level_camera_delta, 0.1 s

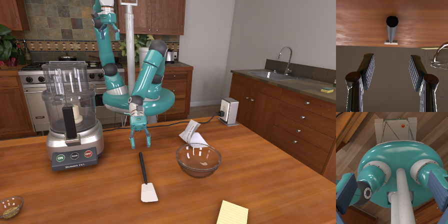R -322 41 1152, 0 100 0, -90 0 44, 96. L -101 431 706, 20 50 -84, 97 0 24, 51. Camera 493, 1 37 93, 100 -3 0

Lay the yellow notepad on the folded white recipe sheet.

L499522498500500500485
